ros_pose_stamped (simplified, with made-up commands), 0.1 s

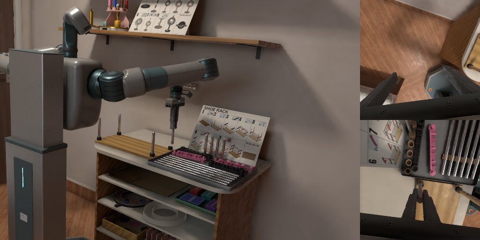R 601 -228 155, 0 -1 -100, -100 5 0, 15. L 419 482 260, 0 0 -100, 39 -92 0, 128. Base. Camera -956 -1132 602, 85 47 -22, 50 -86 8
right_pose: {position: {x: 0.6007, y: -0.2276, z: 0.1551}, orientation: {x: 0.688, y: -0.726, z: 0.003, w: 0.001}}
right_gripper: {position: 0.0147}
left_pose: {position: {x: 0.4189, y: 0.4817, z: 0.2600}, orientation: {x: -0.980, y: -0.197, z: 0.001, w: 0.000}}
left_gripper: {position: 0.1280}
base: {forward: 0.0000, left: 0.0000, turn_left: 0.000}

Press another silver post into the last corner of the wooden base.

right_pose: {position: {x: 0.5981, y: -0.2201, z: 0.1527}, orientation: {x: 0.688, y: -0.726, z: 0.001, w: -0.001}}
right_gripper: {position: 0.0000}
left_pose: {position: {x: 0.4189, y: 0.4815, z: 0.2601}, orientation: {x: -0.980, y: -0.198, z: 0.001, w: 0.000}}
base: {forward: 0.0000, left: -0.0002, turn_left: 0.000}
